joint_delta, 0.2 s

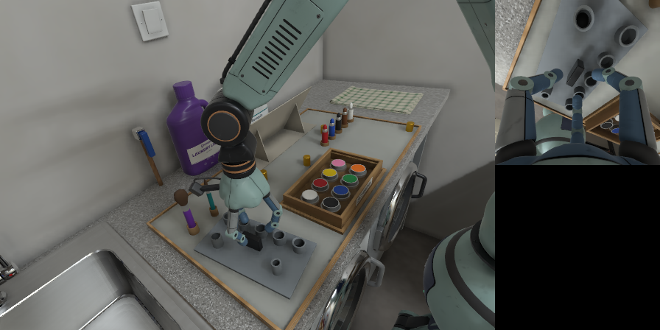R joints -29 20 112 -5 42 114, 381 218 71, 0 0 -100, 15 -99 0, 52, tips 0 -34 147, 29 17 147, -30 17 146. Torso joints 296. Base. Camera 96 469 475, 61 -58 -55, -75 -65 -15

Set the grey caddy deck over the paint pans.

R500513500499488504486t500510500i492495500m508496500
